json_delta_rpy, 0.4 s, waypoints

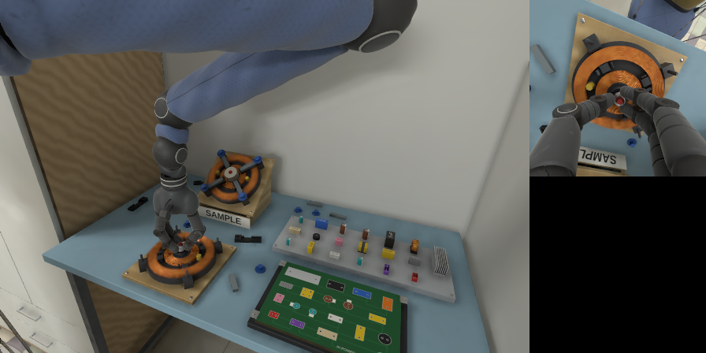R 514 -166 71, 3 4 -100, -42 91 3, 7, tips 0 -16 177, 15 13 179, -15 14 178. Base. Camera 87 -697 583, 76 48 -44, 54 -84 1

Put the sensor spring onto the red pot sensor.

{"arm": {"position": {"x": 0.2, "y": 0.4, "z": -0.2}, "rotation": {"roll": 0.4, "pitch": -0.2, "yaw": -0.5}, "grip": 0.12, "thumb": {"thumb_x": 0.0, "thumb_y": -6.2, "thumb_z": 0.3}, "index": {"index_x": 0.0, "index_y": 8.2, "index_z": 0.2}, "middle": {"middle_x": 0.0, "middle_y": 7.2, "middle_z": 0.1}}, "base": {"forward": -0.1, "left": 0.2, "turn_left": 0.0}}
